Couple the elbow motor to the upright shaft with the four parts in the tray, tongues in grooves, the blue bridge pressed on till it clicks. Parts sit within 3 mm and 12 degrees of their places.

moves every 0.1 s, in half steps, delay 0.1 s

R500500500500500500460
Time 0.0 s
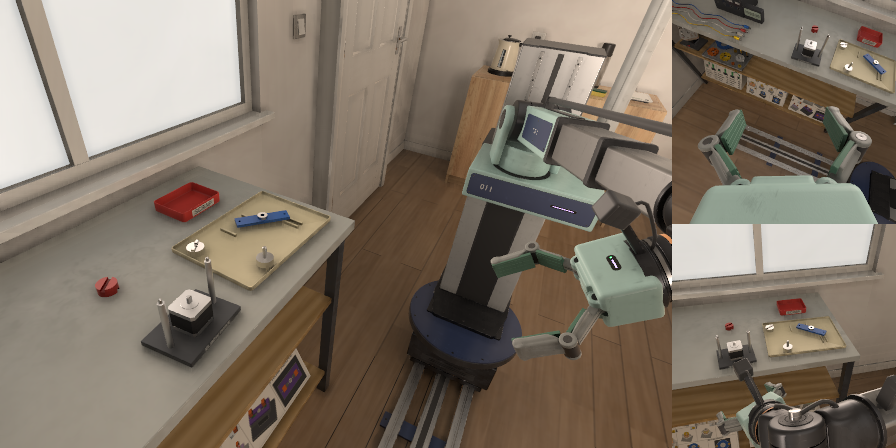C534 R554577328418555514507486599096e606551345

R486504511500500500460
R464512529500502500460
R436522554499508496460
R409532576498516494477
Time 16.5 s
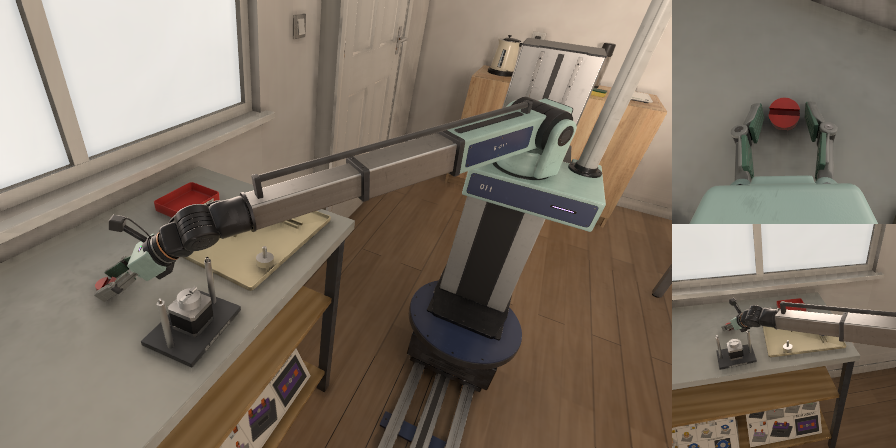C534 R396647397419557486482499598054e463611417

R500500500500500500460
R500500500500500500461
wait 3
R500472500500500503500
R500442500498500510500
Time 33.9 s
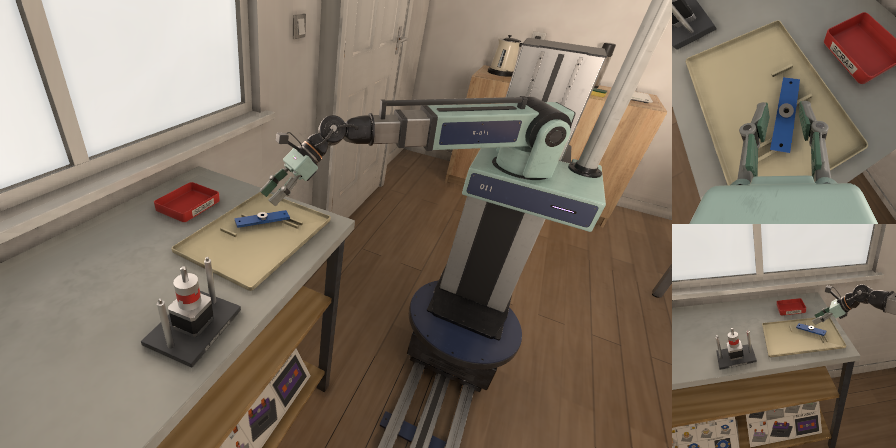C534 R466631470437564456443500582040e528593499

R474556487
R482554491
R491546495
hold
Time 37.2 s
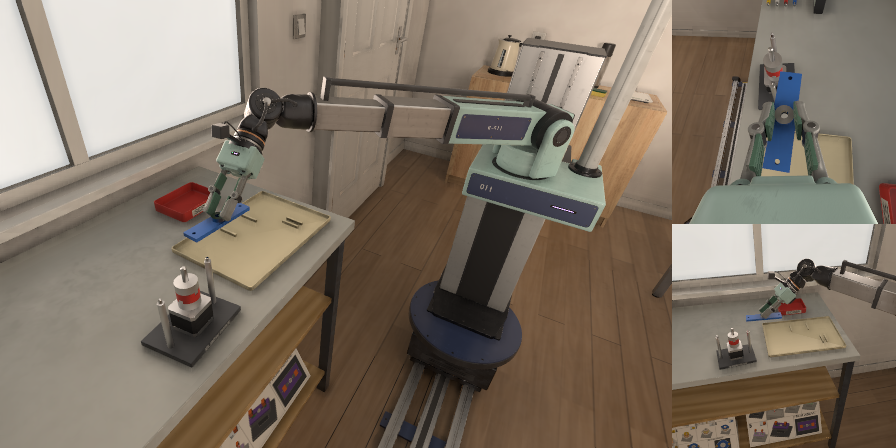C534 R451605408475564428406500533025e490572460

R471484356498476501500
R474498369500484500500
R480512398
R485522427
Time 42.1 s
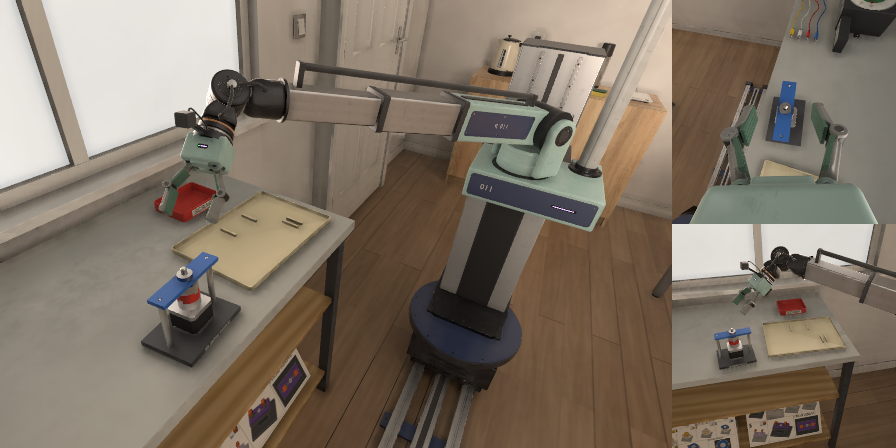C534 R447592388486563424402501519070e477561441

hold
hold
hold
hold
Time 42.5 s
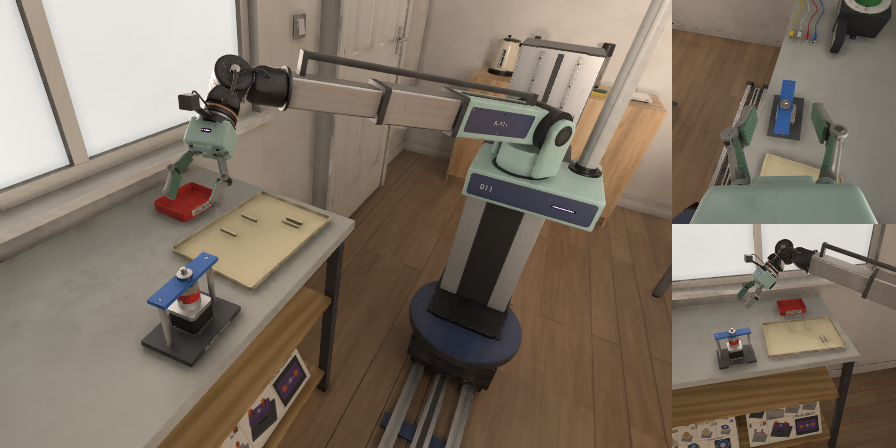C534 R447588391486563424402501519070e478556444

hold
hold
hold
hold
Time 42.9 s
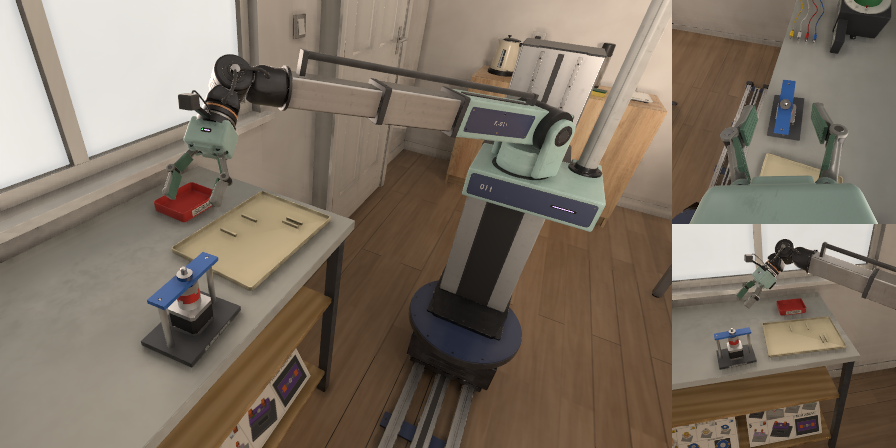C534 R447588391486563424402501519070e478556444

hold
hold
hold
hold
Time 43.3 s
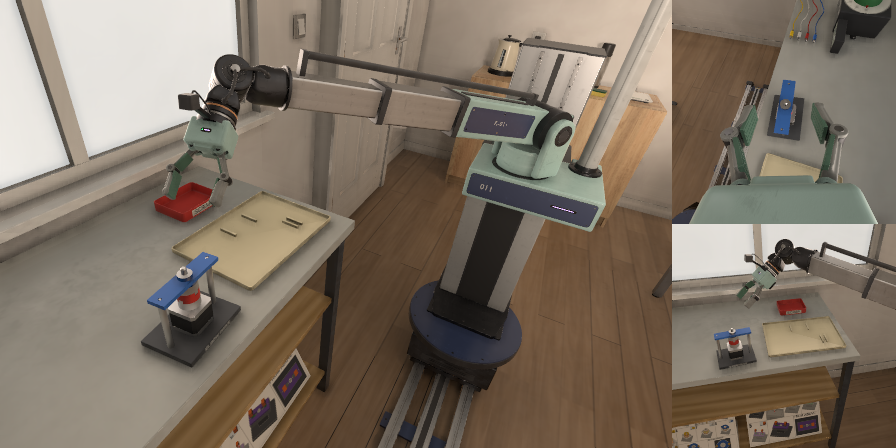C534 R447588391486563424402501519070e478556444

done
